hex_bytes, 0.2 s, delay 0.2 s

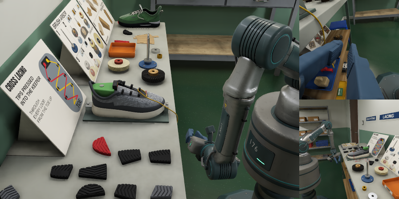R 187 710 862, -14 31 94, 93 38 2, 16. Base. Camera 1502, 1 54 84, 100 -2 0

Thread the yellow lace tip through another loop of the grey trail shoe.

64E8128409BE98969FD3B800800800
